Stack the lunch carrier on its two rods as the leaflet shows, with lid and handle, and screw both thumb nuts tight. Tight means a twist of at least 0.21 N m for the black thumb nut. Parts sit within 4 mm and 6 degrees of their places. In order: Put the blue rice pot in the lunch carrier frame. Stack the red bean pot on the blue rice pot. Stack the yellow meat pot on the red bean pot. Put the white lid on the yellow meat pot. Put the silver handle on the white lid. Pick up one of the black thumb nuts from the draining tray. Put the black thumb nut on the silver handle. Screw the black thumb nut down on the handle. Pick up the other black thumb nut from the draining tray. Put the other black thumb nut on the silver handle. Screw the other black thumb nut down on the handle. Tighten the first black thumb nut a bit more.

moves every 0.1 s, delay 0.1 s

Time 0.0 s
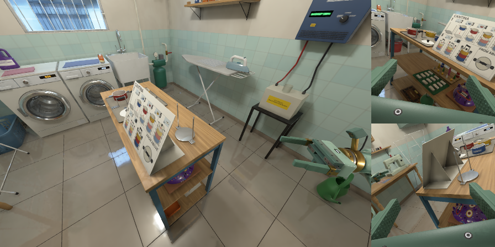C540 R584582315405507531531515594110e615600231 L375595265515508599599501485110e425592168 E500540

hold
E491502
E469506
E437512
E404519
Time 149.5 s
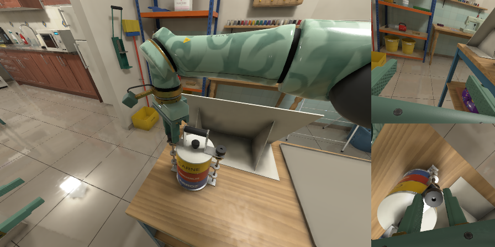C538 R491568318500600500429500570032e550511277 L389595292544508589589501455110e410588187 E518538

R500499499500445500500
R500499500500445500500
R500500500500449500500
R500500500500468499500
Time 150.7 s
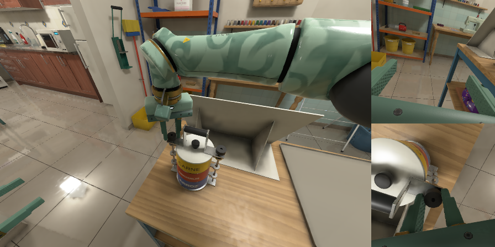C538 R491568318500600500403500477027e550511277 L389595292544508589589501455110e410588187 E518538

R500500499500504500500
R500500499500523500500
R500500499500543500500
R500500500500553500500
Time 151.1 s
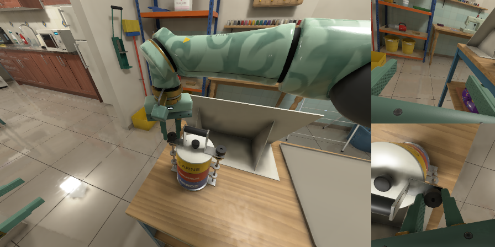C538 R491568318500600500400500501027e550511277 L389595292544508589589501455110e410588187 E518538

R500500500500554500500
R500500499500554500500e501504502
R500500499500555500500
R501500499500555500500
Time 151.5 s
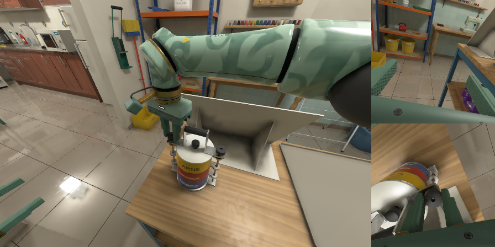C538 R491568318500600500425500566027e550512278 L389595292544508589589501455110e410588187 E518538

R501500499500555500500
R501500499500555500500
R501500499500555500500
R501500499500555500500
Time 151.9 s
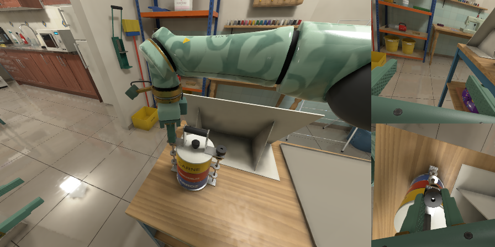C538 R491568318500600500497500600027e550512278 L389595292544508589589501455110e410587187 E518538

R501500499500555500500
R501500499500555500500
R501500499500555500500
R501500499500554500500
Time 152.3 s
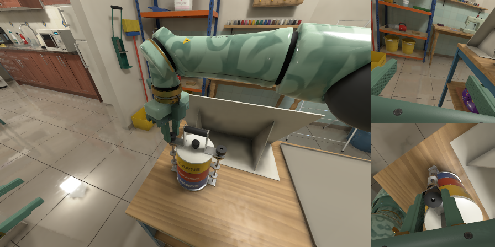C538 R491568318500600500578500562027e550512278 L389595292544508589589501455110e410588187 E518538

R500500498500554500500
R500500498500555500500
R500500498500555500500
R500500498500555500500
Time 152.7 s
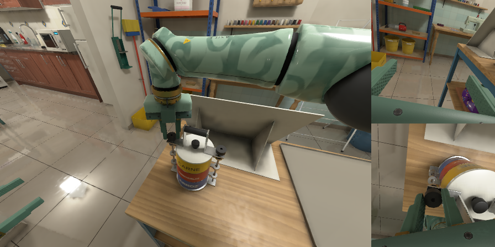C538 R491568318500600500600500496027e551513278 L389595292544508589589501455110e410587187 E518538

R500500498500555500500
R500500499500554500500
R500500499500554500500
R500500499500555500500e501504502
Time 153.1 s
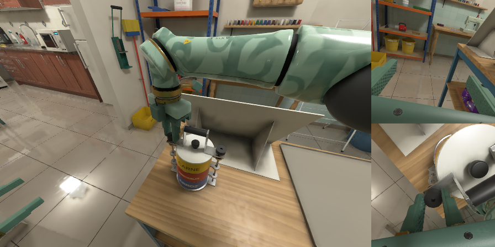C538 R491568318500600500565500424027e551513278 L389595292544508589589501455110e410588187 E518538

R500500499500555500500
R500500499500555500500
R500500499500554500500
R500500499500554500500
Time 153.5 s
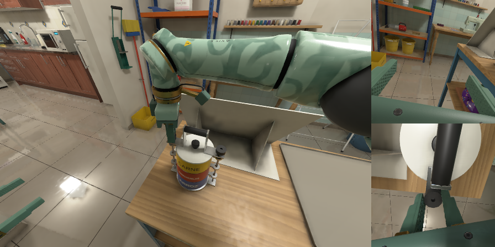C538 R491568318500600500488500401027e551514279 L389595292544508589589501455110e410588187 E518538

R500500499500551500500
R500500499500532500500
R500500499500512500500
hold
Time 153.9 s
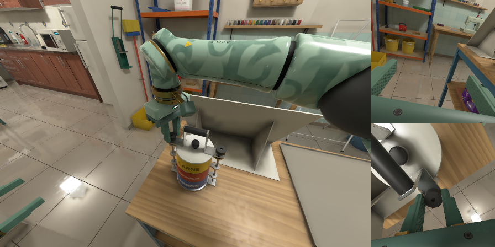C538 R491568318500600500429500430027e551515279 L389595292544508589589501455110e410588187 E518538

hold
R500500499500500500510
R500500499500500500506
R500500500500496500500
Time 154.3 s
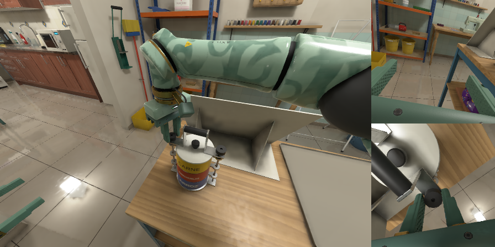C538 R491568318500600500427500432037e551515279 L389595292544508589589501455110e410588187 E518538

R500500500500477500500
R500500500500456500500
R500499500500447500500
R500499500500446500500
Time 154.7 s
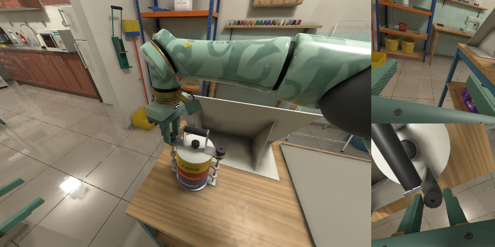C538 R491569318500600500454500411033e551515279 L389595292544508589589501455110e410588187 E518538

R500499500501445500500
R500499499500445500500
R500499499500445500500
R500500500500445500500
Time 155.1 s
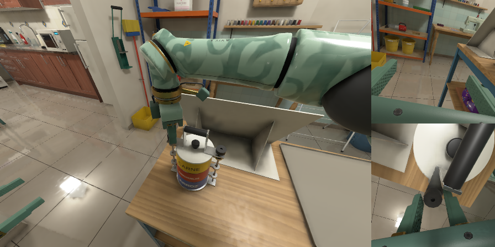C538 R491568318500600500543500410033e551513278 L389595292544508589589501455110e410588187 E518538

R501500500500446500500
R500500500500446500500
R500499500500445500500
R500499499500445500500
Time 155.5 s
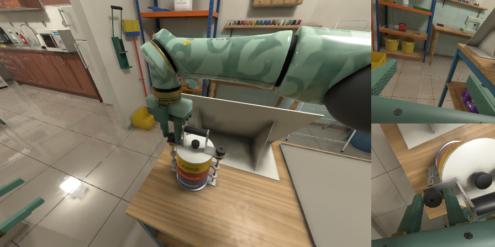C538 R491569318500600500592500460033e551513278 L389595292544508589589501455110e410588187 E518538

R500500499500445500500
R500500500500445500500
R500499500500446500500
R500499500500446500500
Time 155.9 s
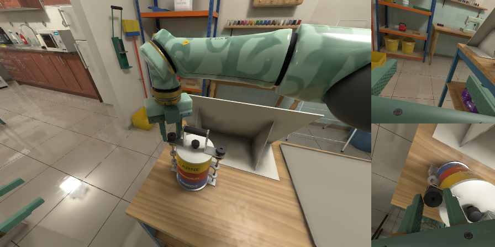C538 R491569318501600500591500541033e550512278 L389595292544508589589501455110e410588187 E518538

R500500499500445500500
R500500499500445500500
R500499500500445500500
R500499500500445500500
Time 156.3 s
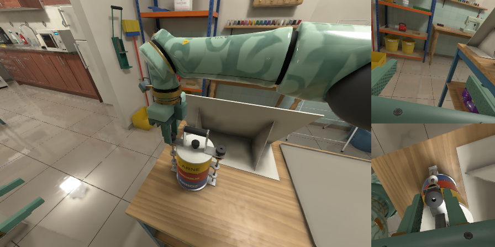C538 R491569318501600500533500595033e550512278 L389595292544508589589501455110e410588187 E518538

R500500500500445500500
R500500499499446500500
R500499499499446500500
R500499500500445500500
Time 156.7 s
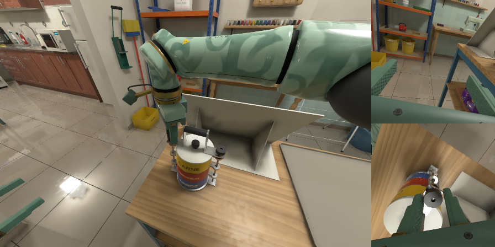C538 R491568318500600500453500588033e550511277 L389595292544508589589501455110e410588187 E518538

R501500500500445500500
R501500499500445500500
R500500499500445500500
R500499500500449500500
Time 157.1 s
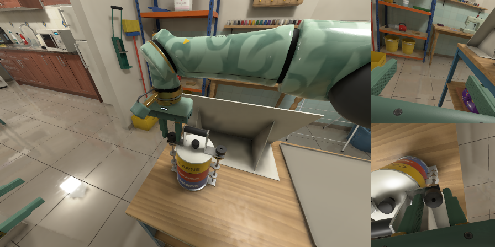C538 R491568318500600500401500515033e550511277 L389595292544508589589501455110e410588187 E518538

R500499500500469500500
R500500500500489500500
hold
hold
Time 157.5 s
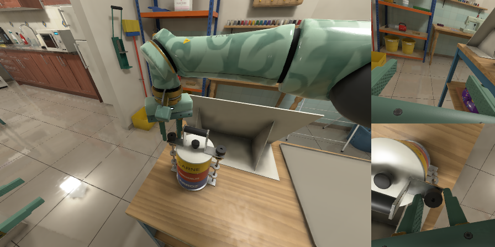C538 R491569318500600500403500476033e550511277 L389595292544508589589501455110e410588187 E518538

R500499499500500500467
hold
hold
hold
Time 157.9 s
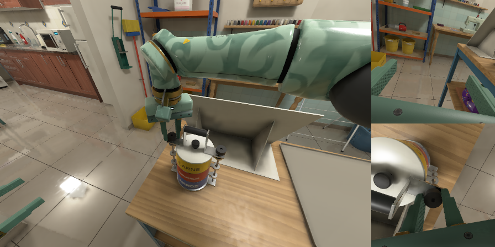C538 R491568318500600500403500476027e550511277 L389595292544508589589501455110e410588187 E518538

R500499499500504500500
R500499499500523500500
R500499499500544500500
R500499499500553500500
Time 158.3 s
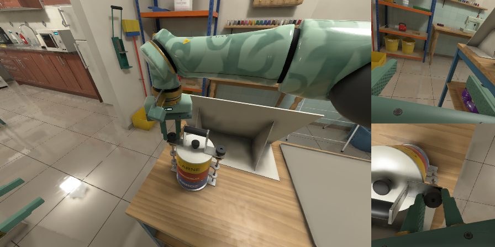C538 R491569318500600500400500500027e550511277 L389595292544508589589501455110e410588187 E518538

R500499499500554500500e501504502
R500499499500555500500
R500499499500555500500
R500499499500555500500
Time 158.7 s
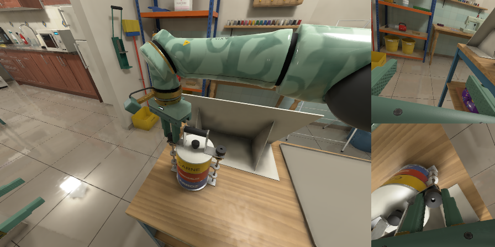C538 R491569318500600500432500573027e551512278 L389595292544508589589501455110e410588187 E518538

R501499499500555500500
R501499499500555500500
R501499499500555500500
R500499499500555500500
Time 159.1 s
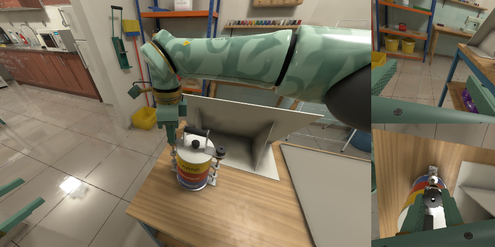C538 R491569319500600500517500598027e551513278 L389595292544508589589501455110e410588187 E518538

R500499499500555500500
R500499499500554500500
R501500499500554500500
R501500499500555500500
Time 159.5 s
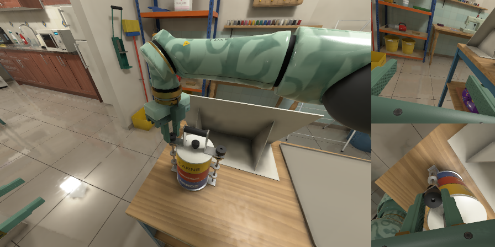C538 R491569319500600500578500563027e550513278 L389595292544508589589501455110e410588187 E518538

R500500499500555500500
R500500499500555500500
R500500499500555500500
R500500499501555500500
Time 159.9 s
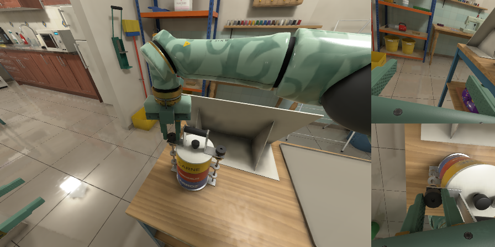C538 R491569319500600500599500485027e551513278 L389595292544508589589501455110e410588187 E518538

R500500499501555500500
R500500499500554500500
R500500499500554500500
R500500499500555500500
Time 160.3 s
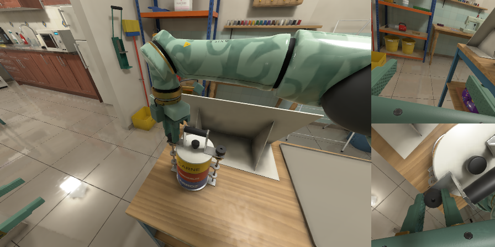C538 R491569319500600500557500418027e551514279 L389595292544508589589501455110e410588187 E518538

R500500499500555500500
R500500499500555500500
R500500499500555500500
R500500499500555500500
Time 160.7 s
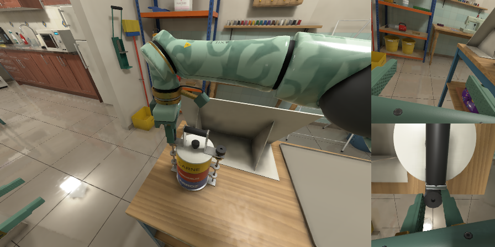C538 R491569319500600500468500405027e551515279 L389595292544508589589501455110e410588187 E518538

R500500499500551500500
R500500499500532500500
hold
hold
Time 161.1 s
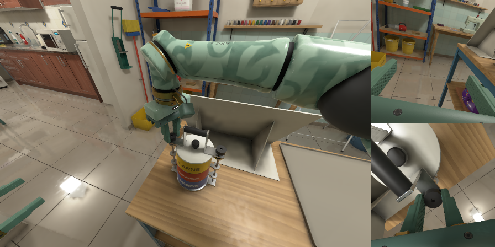C538 R491569318500600500428500431027e551515279 L389595292544508589589501455110e410588187 E518538

R500500499500500500500
hold
R500500499500500500510
R500500499500500500506
hold
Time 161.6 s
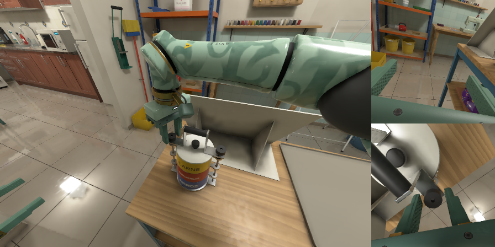C538 R491569318500600500427500431033e551515279 L389595292544508589589501455110e410588187 E518538

hold
R500499500501496500500
R500499500501478500500
R500499500500458500500
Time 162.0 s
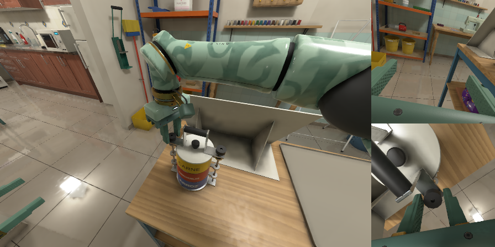C538 R491569318500600500432500427033e551515279 L389595292544508589589501455110e410588187 E518538

R500500500500448500500
R500500500500446500500
R500499499500446500500
R500499499500446500500
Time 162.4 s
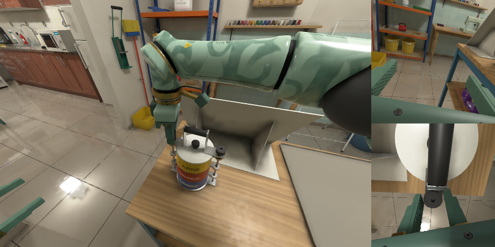C538 R491569318500600500512500401033e551514279 L389595292544508589589501455110e410588187 E518538

R501499500500446500500
R501499500500446500500
R500500500500447500500
R499500499501447500500
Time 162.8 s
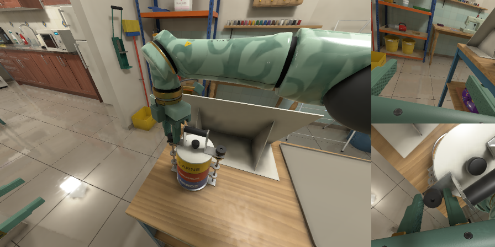C538 R491569318500600500580500440033e551513278 L389595292544508589589501455110e410588187 E518538

R500499500501446500500
R501499500500446500500
R500500500500446500500
R500500499500446500500
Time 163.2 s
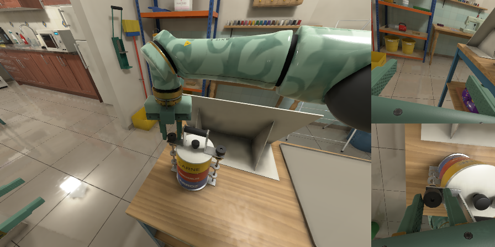C538 R491569319500600500600500506033e551513278 L389595292544508589589501455110e410588187 E518538

R500499499500447500500
R500499500500447500500
R500500500500446500500
R500500500500446500500
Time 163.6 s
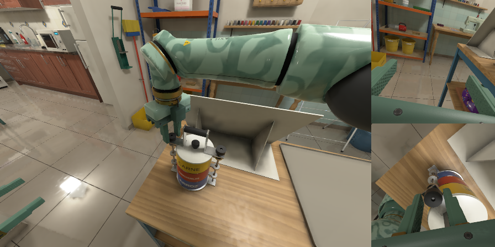C538 R491569318500600500564500576033e551512278 L389595292544508589589501455110e410588187 E518538

R500499499500446500500
R500499499500446500500
R500500500500447500500
R500500500500447500500
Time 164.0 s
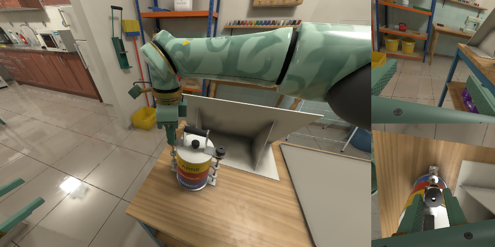C538 R491569318500600500489500599033e550512278 L389595292544508589589501455110e410588187 E518538

R500499499500446500500
R500499499500450500500
R500500500500469500500
R500500500500489500500
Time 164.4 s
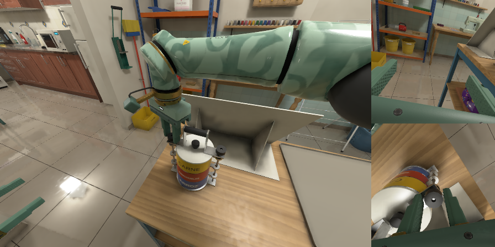C538 R491569319500600500423500564033e550511278 L389595292544508589589501455110e410588187 E518538

hold
hold
R500499499500500500468
hold
